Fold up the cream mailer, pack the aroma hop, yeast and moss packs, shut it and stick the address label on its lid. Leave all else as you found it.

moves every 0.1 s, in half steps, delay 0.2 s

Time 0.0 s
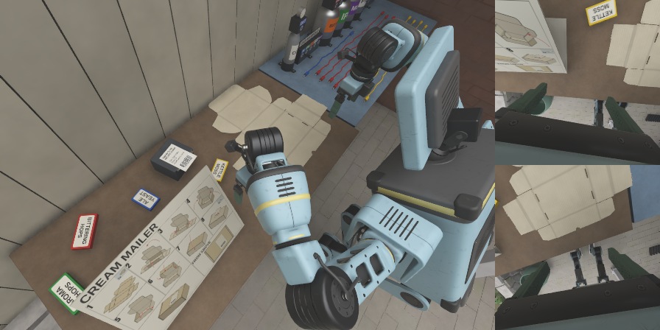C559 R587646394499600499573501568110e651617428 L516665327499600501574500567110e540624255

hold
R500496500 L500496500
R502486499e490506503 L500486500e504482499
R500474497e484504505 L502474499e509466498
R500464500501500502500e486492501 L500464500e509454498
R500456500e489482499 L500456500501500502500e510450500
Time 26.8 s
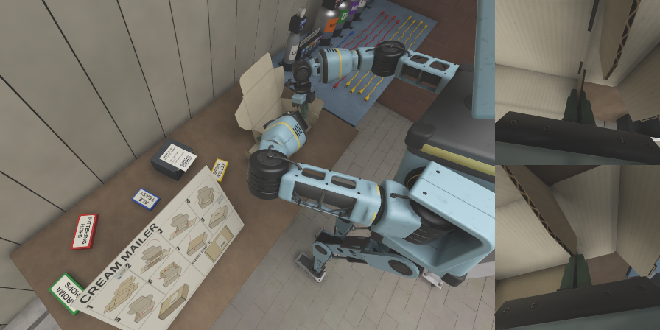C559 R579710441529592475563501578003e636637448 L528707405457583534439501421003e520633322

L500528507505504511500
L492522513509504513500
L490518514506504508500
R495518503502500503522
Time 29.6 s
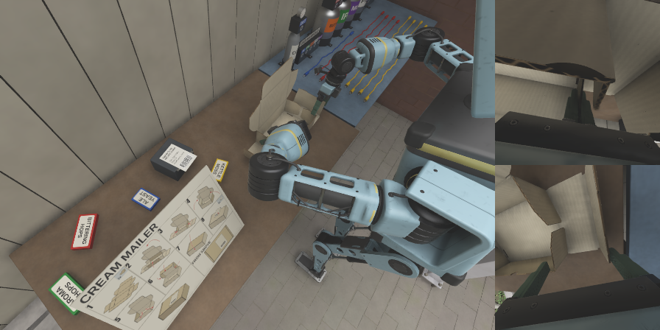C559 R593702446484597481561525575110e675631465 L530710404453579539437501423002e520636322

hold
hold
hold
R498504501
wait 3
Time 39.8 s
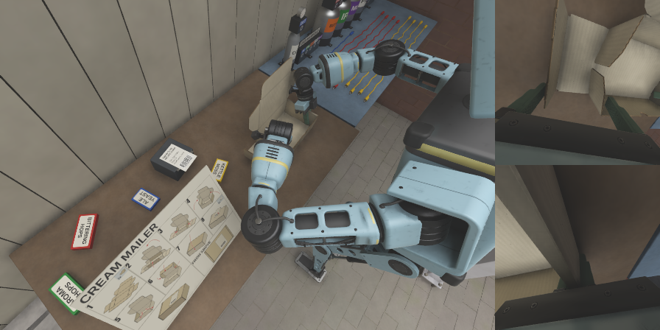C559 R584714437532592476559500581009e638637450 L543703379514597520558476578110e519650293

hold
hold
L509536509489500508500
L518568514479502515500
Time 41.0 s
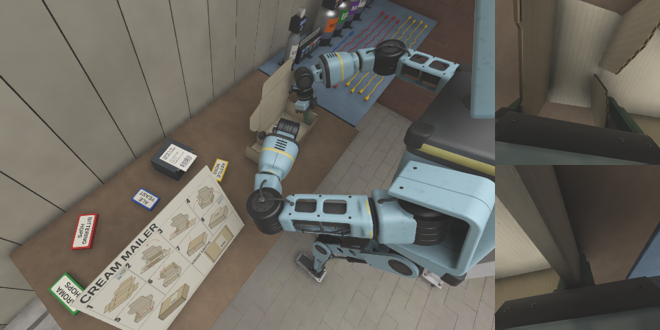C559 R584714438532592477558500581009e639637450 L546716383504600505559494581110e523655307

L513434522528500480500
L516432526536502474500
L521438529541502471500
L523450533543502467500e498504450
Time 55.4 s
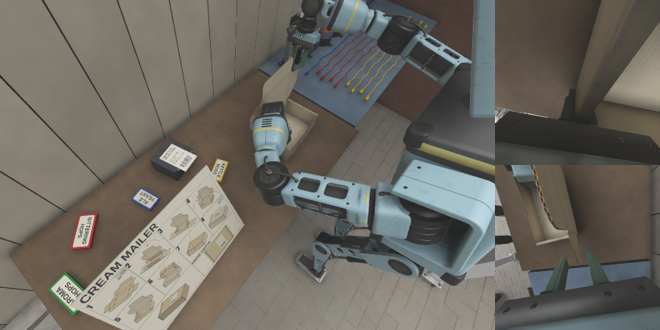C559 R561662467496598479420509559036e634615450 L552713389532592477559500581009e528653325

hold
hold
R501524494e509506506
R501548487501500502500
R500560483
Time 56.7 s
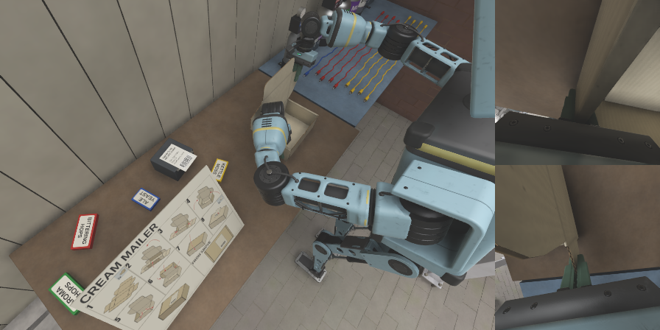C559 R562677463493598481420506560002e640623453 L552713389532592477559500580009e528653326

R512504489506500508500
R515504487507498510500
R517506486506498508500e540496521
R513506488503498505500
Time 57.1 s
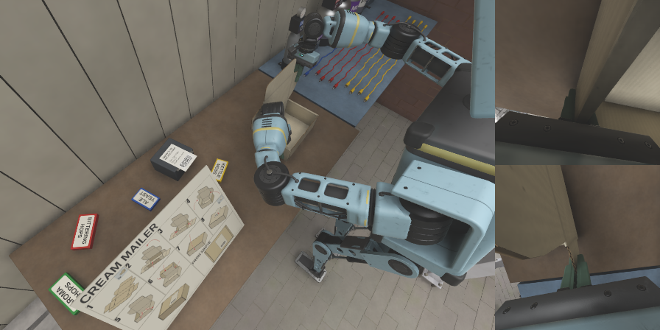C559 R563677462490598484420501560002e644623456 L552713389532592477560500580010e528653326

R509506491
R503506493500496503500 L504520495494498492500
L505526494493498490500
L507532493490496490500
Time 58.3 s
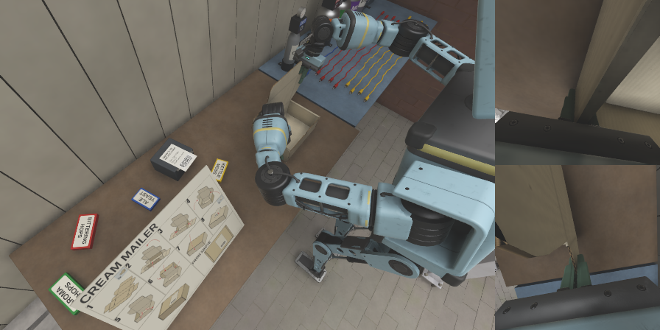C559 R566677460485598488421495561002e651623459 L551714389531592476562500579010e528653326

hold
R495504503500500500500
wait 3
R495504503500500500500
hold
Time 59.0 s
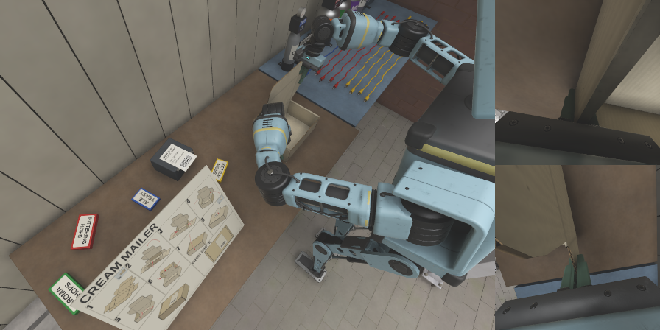C559 R566677460485598488421495561002e651623460 L551714389530592476561500579010e528654326

hold
hold
R495504503500500500534 L509540489486494483516
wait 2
L508538484486498483500
L508538484
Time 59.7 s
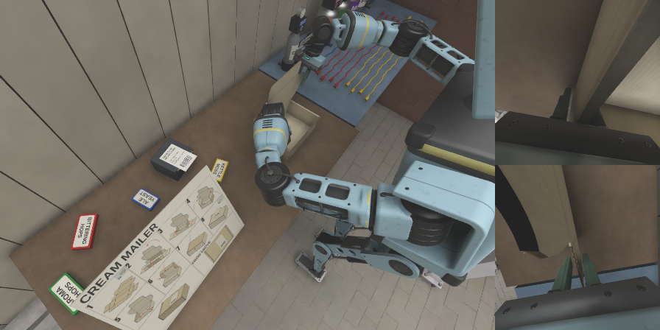C559 R566677460485598488421495561027e651623459 L551714389531592478560499580026e528654326

hold
L507526485484500484500
L505484487489502491500
R498492504500498500500 L503438490496502501500
R508452504500498500500 L497396500504494512500
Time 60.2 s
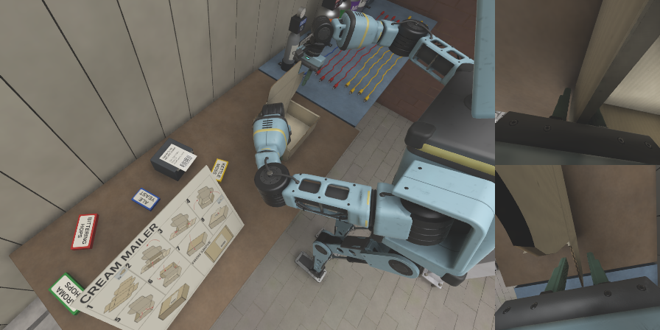C559 R566677460484598488421495561036e651623460 L551714389531592478560499580026e528654325

R516414506499502498500 L487390492506480523540
R515402507 L463424465504462527540e466454446
R507402507499502498500 L437458439501446526540e465464420
R501402504 L424484429496434525528
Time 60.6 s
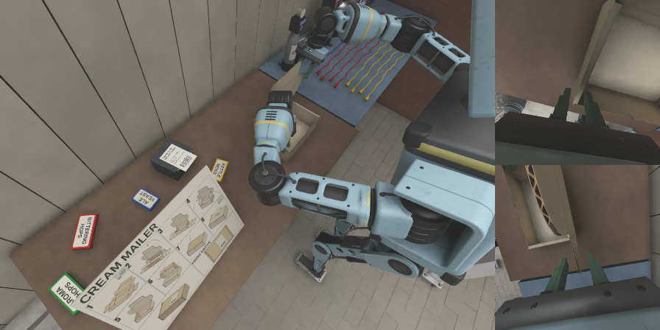C559 R568667462485598488421495561036e652618460 L550696388522596482555503583031e523646322

R498404501499502498500e486446488 L422498433492426523500
R500424500 L417506446492424520500
R501448502 L409508459493424522500
R500478500 L402510466492424523500
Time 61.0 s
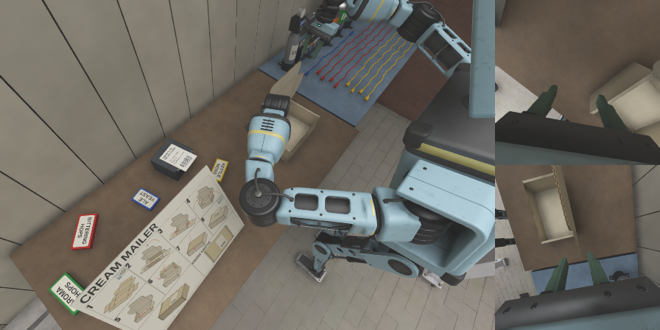C559 R569644462485598487421496562036e651607459 L535690374510599488509511599074e517640304

L400510473491424521500
L400512480491426521500
L400512490492426523500e498492514
L403516508493424525500e501494539
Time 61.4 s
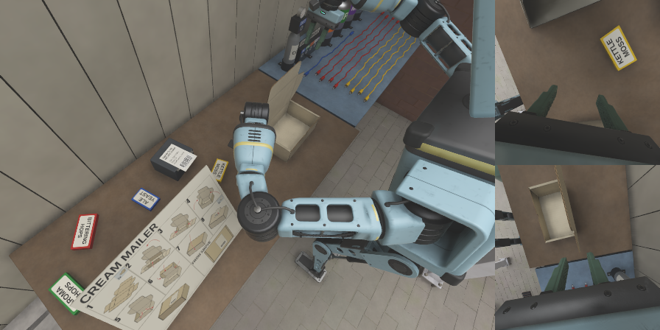C559 R569637462485598487422496562036e650603458 L514691366502599486451513586074e516639297

L410518522492430523500e507500559
L431516524494444519500e509502560
L455512520497462512500
L477506512499482506500
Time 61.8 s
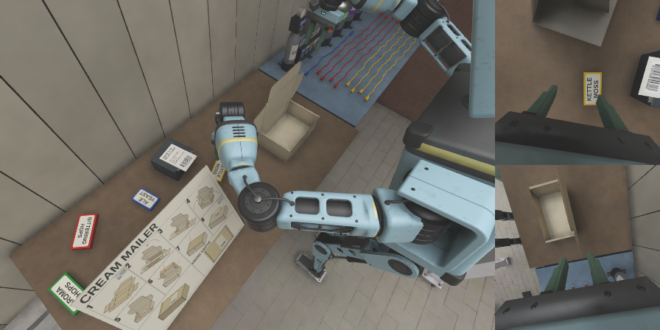C559 R569637462485598487422496562036e650603458 L492694367495598479411505545074e516638304

L492502506500494503500
R500502500
hold
hold
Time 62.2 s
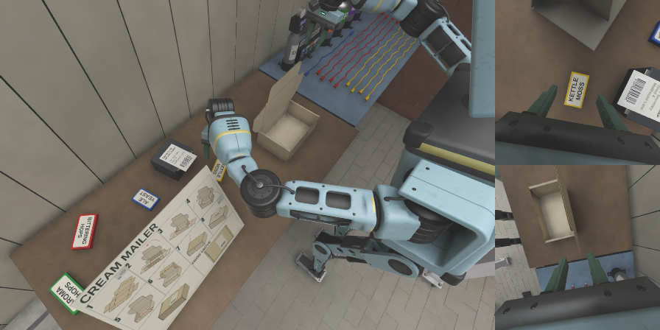C559 R569637462485598487422496562036e650603458 L486695370494597476404501527074e517638311

hold
L500502500
hold
L501522504
L501554512500502500500
L501576512500504500500
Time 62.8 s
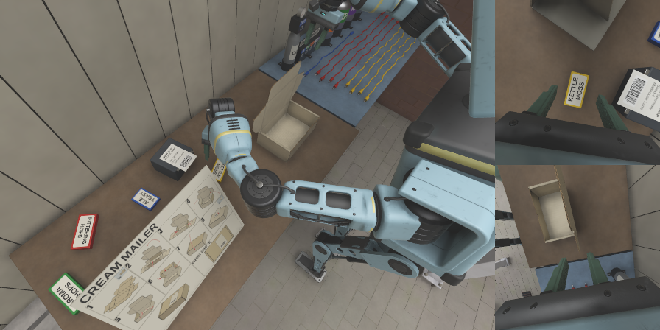C559 R569637462485598487422496562036e650603458 L486696370494597476404500528074e518638311

L500580507
L500564503
L501540502
L500518500
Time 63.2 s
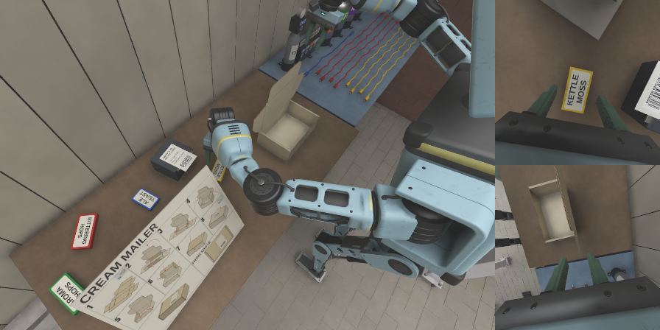C559 R569637462485598487422496562036e650603458 L486710372493597477404501529074e520645315

L500506500
L500502500
L500502500500500500473
hold
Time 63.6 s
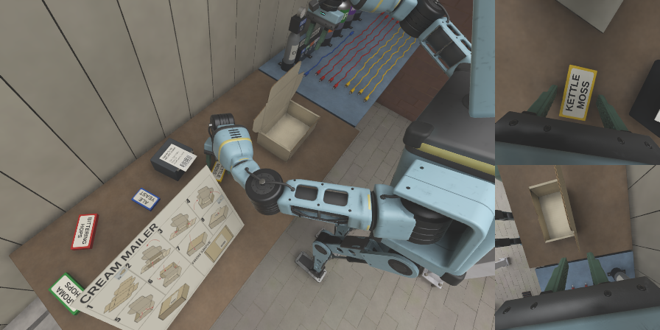C559 R569637462485598487422496562036e650603458 L486715372493597477404500529074e522647316

hold
hold
hold
hold
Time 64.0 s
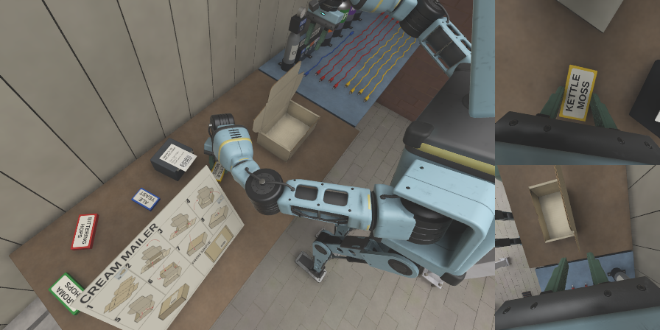C559 R569637462485598487422496562036e650603458 L486715372493597477404500529049e522647316

hold
hold
L502500499
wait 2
L500492500
L500448500500506500500e486472488
L498402501500512500500e478450479
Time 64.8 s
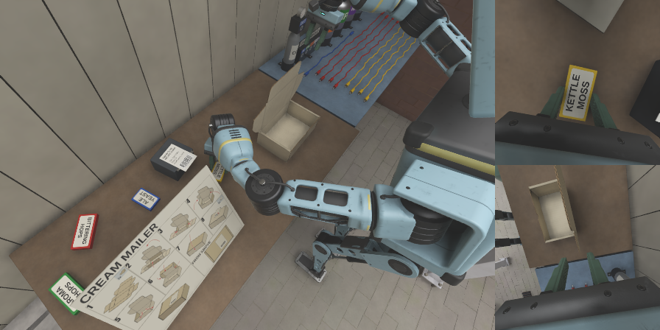C559 R569637462485598487422496562036e650603458 L486715372493597477404500529049e522647316

L497380502500522500500e479444478
L498380501500534500500e483446480
L497378502500540500500e486444480
L501382502499544498500e488446484
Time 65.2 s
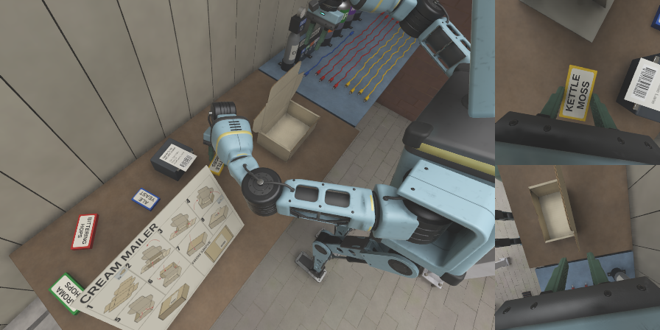C559 R569637462485598487422496562036e650604458 L486698372491597478408500538049e518639312

L521390505499550498500e490450483
L547404511500552497500e492440481
L579438515500552500500e494442482
L603472517500548500500e497466490
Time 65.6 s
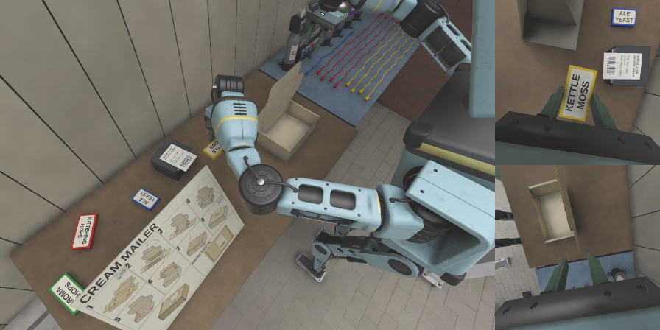C559 R569637462485598487422497562036e650604458 L488672373483597482426500567049e515627308

L614492519499546498500e500474500
L617500520499544498500e501478509
L618500521500542497500e503488522
L619502526500544497500e507498537
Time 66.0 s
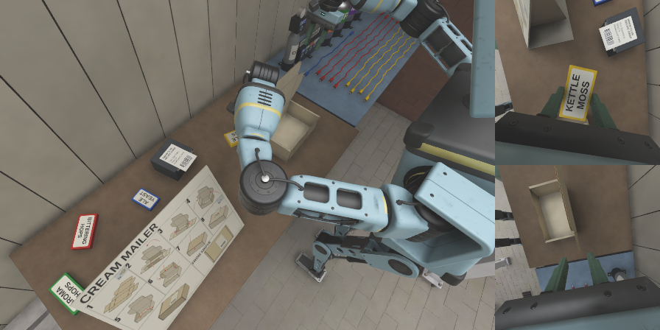C559 R569638462485598487422497562036e650604458 L508663376478597489457500590049e514617305

L612502540502546499500e512498555
L602500560500546500500
L585502582499546498500
L570506598500546497500
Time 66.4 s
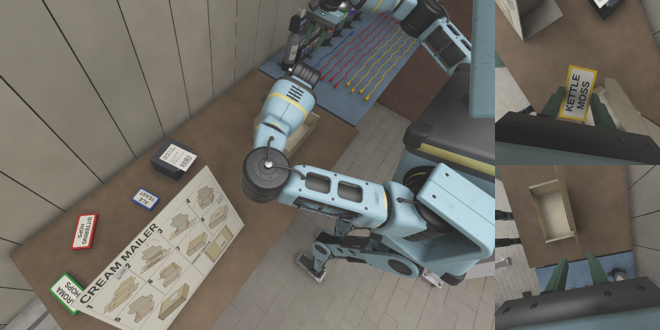C559 R569637462485598487422496562036e650603458 L534663382475597498490500599049e516615313

L556530595500550497500
L544558582500554500500e530524560
L526590550500552500500
L510606520502546499500
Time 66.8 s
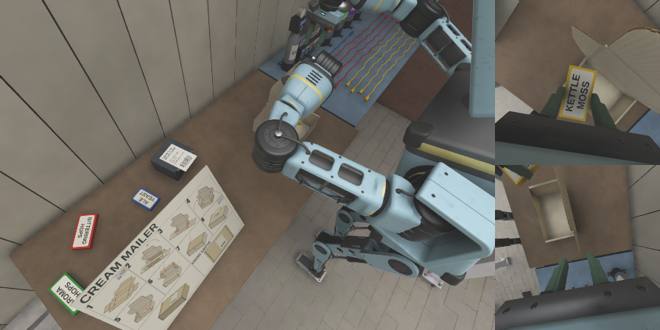C559 R569637462485598487422496562036e650603458 L550666401477597506526501597049e523617332

L500596503502536499500
L497570500502524499500
L500536500502512499500
L500512500500504500500
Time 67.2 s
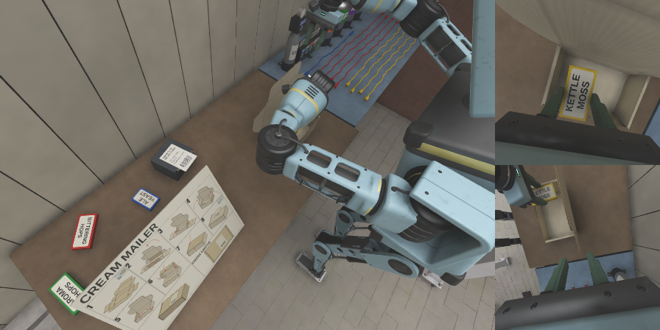C559 R569637462485598487422496562036e650604458 L554686408480597513557501582049e525627335

hold
hold
L494540509
L491580519
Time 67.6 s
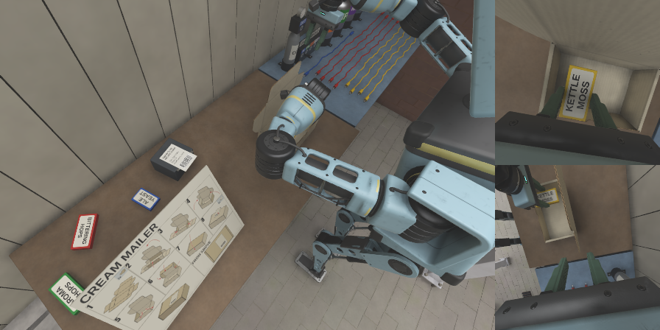C559 R569637462485598487422496562036e650603458 L554691408481597515562500579049e525630334

L492598516
L494590509
L497564502
L500534500
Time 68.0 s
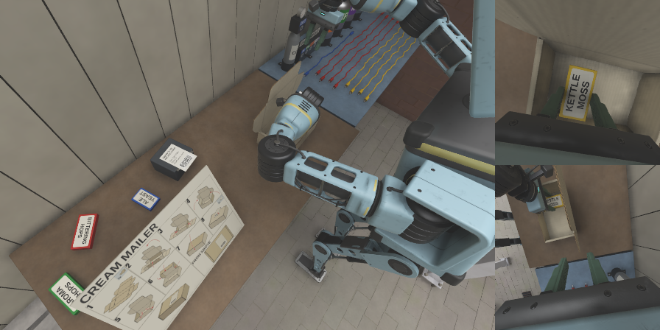C559 R569637462485598487422496562036e650603458 L552705411481597514562500579049e527638336

L500514500
L500508500501500502515
L500504500
hold
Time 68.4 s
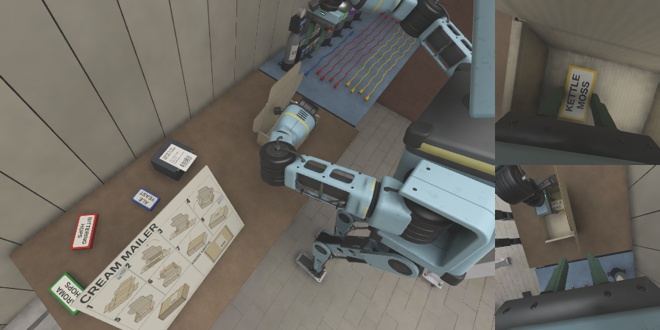C559 R569637462485598487422496562036e650603458 L552714411481597515562500579049e529643336

hold
hold
hold
L498446501e488466501
L497394500e480440497
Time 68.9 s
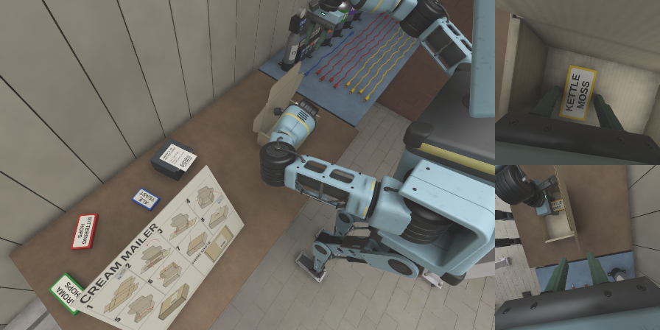C559 R569637462485598487422496562036e650603458 L552715411480597515562500579064e529644336

L493376487500502500500e474434484
L488384469500502500515e471438469
L475400444500502500500e463446445
L464414425501502502500e460452423
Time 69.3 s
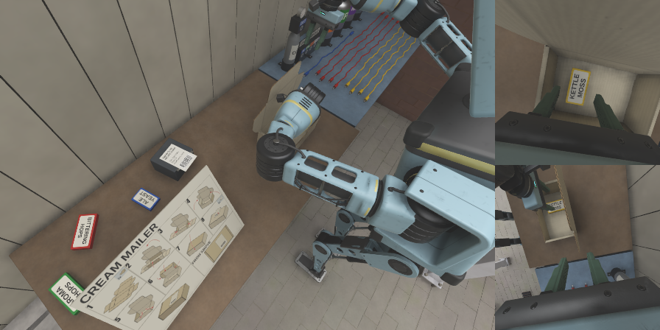C559 R569637462485598487422496562036e650603458 L551697410480597516562500578064e526633334

L459426411501504502500e461460405
L458428407502504503500e469462402
L458430407502504503500e476464394
L460432406501504502500e484468391
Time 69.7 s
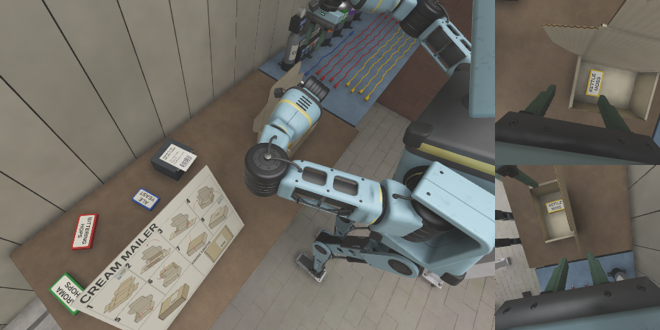C559 R569637462485598487422496562036e650604458 L543675392479596518564500577079e517623319

L458428407501504502500e491468388
L457432405501504502500e501474388
L457430405502504503500e511476384
L457430405502504503500
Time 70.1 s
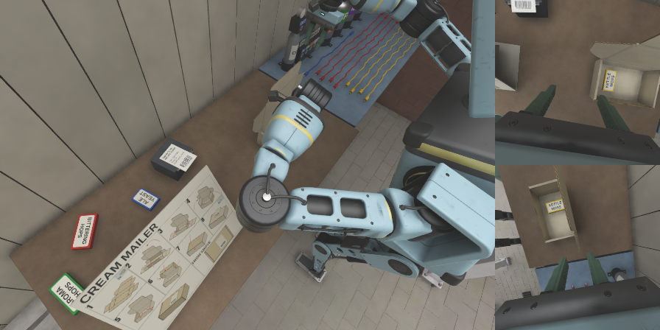C559 R569638462485598487422497562036e650604458 L534660372478595520567500574079e514615295

L457432405501504502500
L458434410501504502500
L468446427500504503500
L478462449500502503500
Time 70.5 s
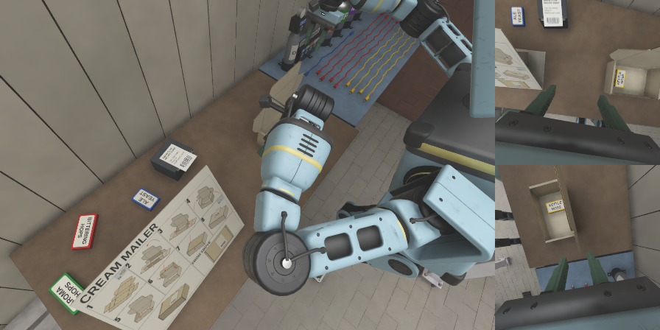C559 R569637462485598487422496562036e650603458 L525644351476594523569499572079e518612269

L487478475
hold
hold
hold
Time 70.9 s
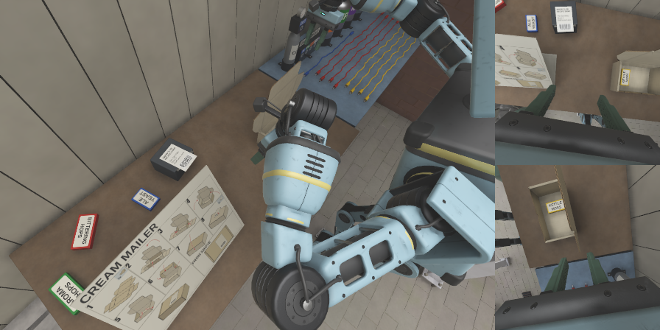C559 R569637462485598487422496562036e650603458 L521637342475594524570500571079e522611257

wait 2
B500501499
B499504494
B497508488
B495512481
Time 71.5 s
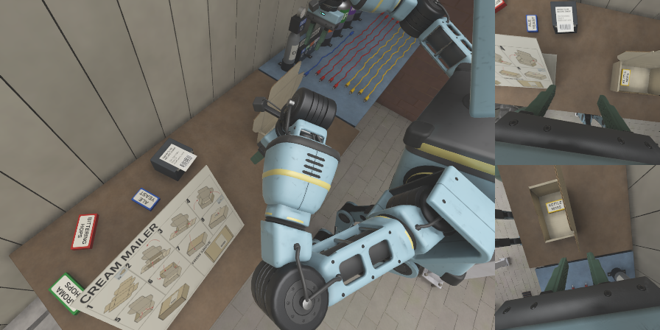C559 R569637462485598487422496562036e650603458 L521637342475594524570500571079e522611257

B494516475
B493520469
B492523463
B491526458
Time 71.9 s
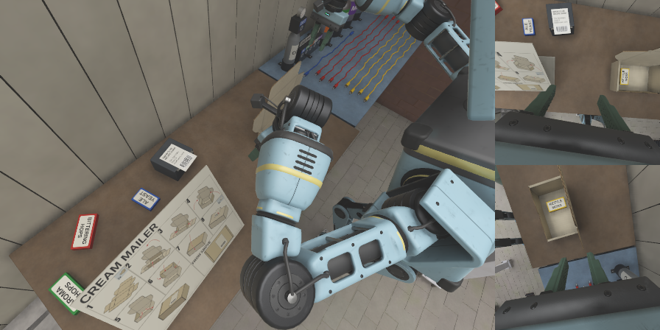C559 R574637462485598488425496566036e655603453 L520637344477594525574501567079e516611260

B490529454
B489532450
B489534447
B488536444
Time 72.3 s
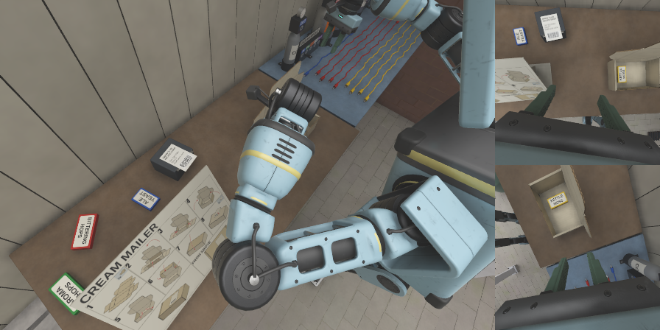C559 R586637460483598490434496575036e665603440 L517637350480594528582501558079e503611266

B488537442
B488538441
B488539440
B488538440
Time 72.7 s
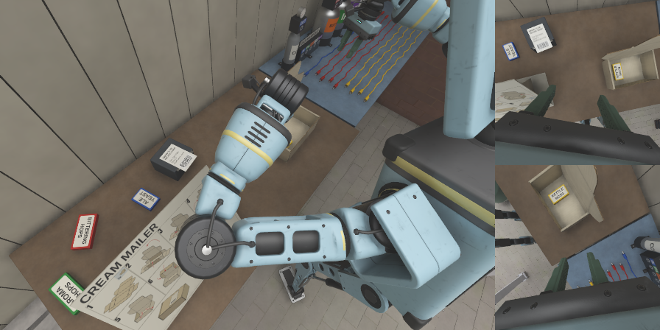C559 R600637454482598493448496585036e675603421 L514637357485594531590500543079e486611277

B488538441
L500500500 B488537443
B488535445
B489533447
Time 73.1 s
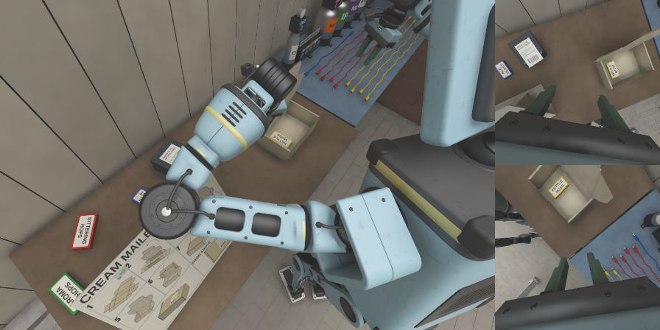C559 R615637445481598496464496593036e683603400 L513637366491594533597500526079e471611293

B490531451
B490529455
B491526460
B492522465
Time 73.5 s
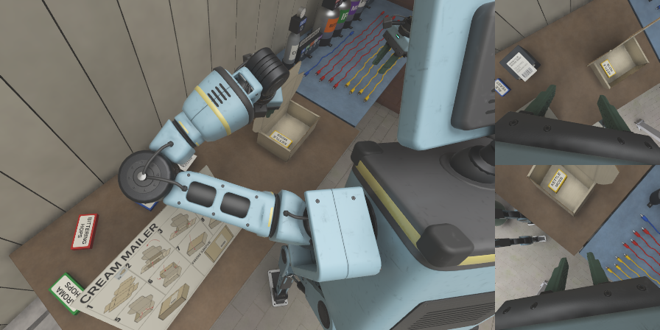C559 R627637435480598500480496598036e686603379 L513637374496594534600500510079e460611308

B493518471
B495515476
B496511482
B498507489
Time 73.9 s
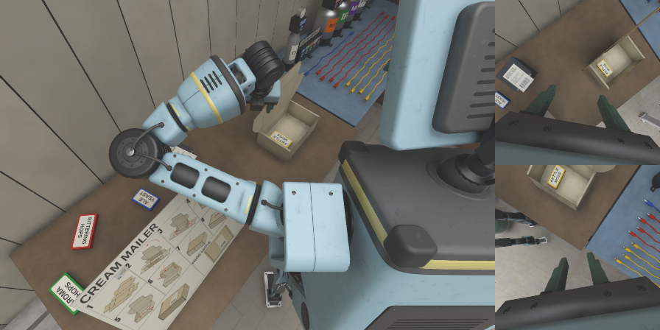C559 R634637427481598502491496599036e687603365 L513637379500594534600500499079e453611319

hold
hold
hold
hold
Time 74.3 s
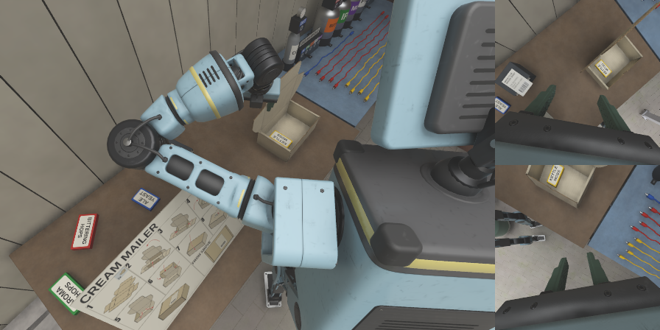C559 R636637425481598502494496600036e686603361 L514637381501594534600500495079e452611324

hold
L462530494500528502500
L425558490498556502500
L409570484498564502500
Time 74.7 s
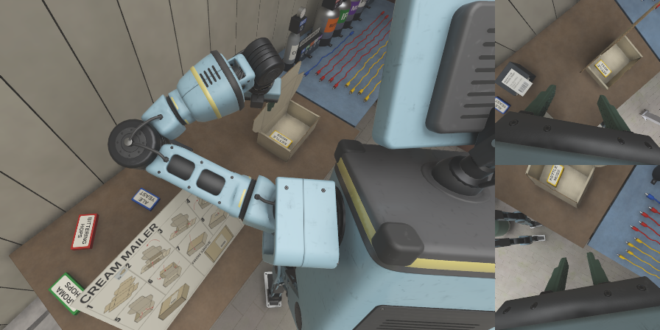C559 R636637425481598502494496600036e687603361 L514637381501594534600500495079e452611324

L411566484498564502500
L417566483498566504500
L417564483498566504500
L416564481498566504500
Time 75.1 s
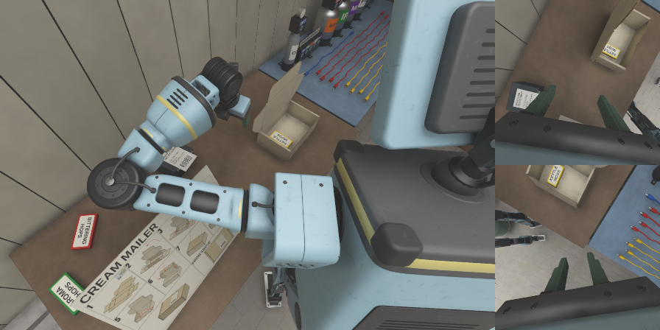C559 R636637425481598502494496600036e686603361 L496651378514595529588502452079e446617301

L414562477498568504500
L412562473498570504500e499508476
L407562468500570504500
L404564462500568504500
